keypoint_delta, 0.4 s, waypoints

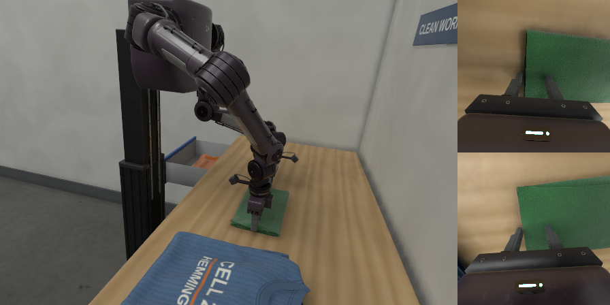R 127 546 791, 3 99 10, 29 -11 95, 48. L 202 547 1039, -4 99 -10, -29 -11 -95, 48. Base. Camera 1372, 2 36 93, 100 -7 0

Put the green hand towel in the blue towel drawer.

R499505500501500500501500500 L500504501500501499500501499 B501500500
